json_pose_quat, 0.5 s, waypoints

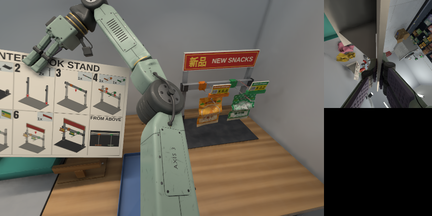R 611 433 1221, -58 59 -56, -81 -37 46, 3. Base. Head 9 33. Camera 244 14 1350, 83 12 -55, 15 -99 0
{"arm": {"position": [0.611, 0.433, 1.221], "rotation": [0.049, -0.683, 0.560, 0.466], "gripper": 0.003}, "base": [0.000, 0.000, 0.000], "head": [0.150, 0.581]}

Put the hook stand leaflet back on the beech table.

{"arm": {"position": [0.611, 0.432, 1.222], "rotation": [0.047, -0.683, 0.560, 0.467], "gripper": 0.000}, "base": [-0.001, -0.099, 0.000], "head": [0.152, 0.580]}
